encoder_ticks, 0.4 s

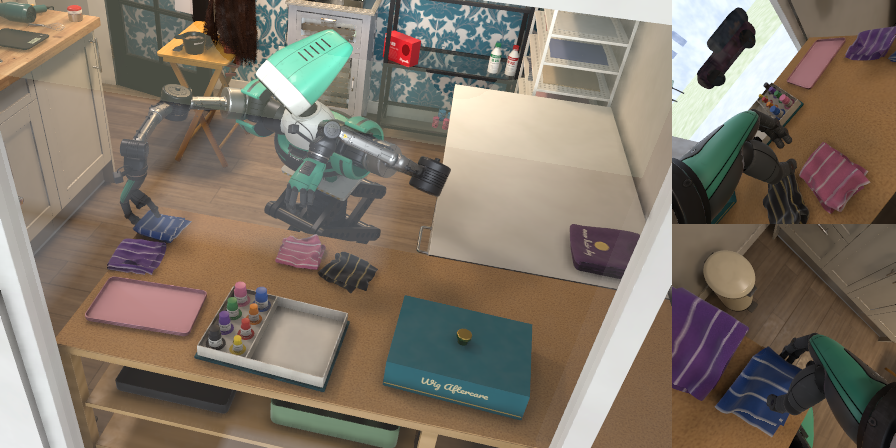R joints 126 29 -103 64 101 -92 100, 666 -152 835, -23 50 -83, 34 -76 -55, 58, tips 15 10 125, 24 82 125, 6 83 126, -10 41 66, -21 39 60. L joints 149 77 -92 122 89 -91 49, 493 278 990, -1 -1 -100, -100 -7 1, 24, tips 15 -27 124, 24 -66 125, 6 -66 125, -10 -40 66, -22 -39 59. Torso joints 88. Base. Camera 1626 1172 1993, -67 -45 -59, -60 80 7
3478,2373,881,2774,3192,1002,3184,58,15,10,125,24,82,125,6,83,126,-10,41,66,-21,39,60,3748,2922,999,3438,3059,1008,2605,24,15,-27,124,24,-66,125,6,-66,125,-10,-40,66,-22,-39,59,88,0,0,2048

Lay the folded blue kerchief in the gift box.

3491,2367,858,2809,3146,1007,3220,23,15,27,125,24,63,125,6,62,126,-10,41,66,-21,39,60,3748,2922,999,3438,3059,1008,2605,24,15,-27,124,24,-66,126,6,-67,125,-10,-40,67,-21,-39,59,88,0,0,2048
